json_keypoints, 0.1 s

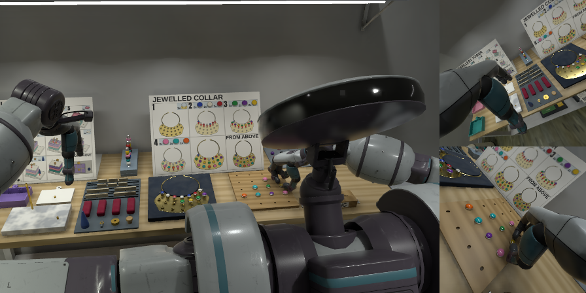R 759 -160 13, 6 3 -100, 89 45 7, 6, tips 24 39 133, 26 76 136, 9 54 93. L 603 495 251, 0 0 -100, -100 0 0, 119, tips 21 14 152, 30 -130 154, 6 -130 154. Base. Camera -352 283 795, 87 -17 -47, -18 -98 2
{"right": {"points": [751.8, -163.2, 132.4, 747.6, -165.3, 11.9, 770.3, -153.7, 13.6], "thumb": [23.8, 39.3, 133.5], "index": [26.3, 76.3, 136.0], "middle": [8.8, 54.3, 93.1]}, "left": {"points": [603.4, 495.2, 371.2, 533.8, 495.1, 251.3, 672.8, 495.2, 251.2], "thumb": [21.4, 13.5, 151.9], "index": [29.9, -129.6, 153.6], "middle": [5.8, -130.1, 154.5]}, "base": [0.0, 0.0, 0.000]}

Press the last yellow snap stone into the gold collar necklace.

{"right": {"points": [752.2, -163.5, 131.6, 750.0, -164.7, 11.2, 769.0, -155.0, 12.6], "thumb": [23.8, 41.3, 133.5], "index": [27.3, 70.2, 136.0], "middle": [8.8, 54.3, 93.3]}, "left": {"points": [602.9, 495.1, 371.5, 533.3, 495.0, 251.6, 672.3, 495.2, 251.4]}, "base": [0.2, -0.1, 0.000]}
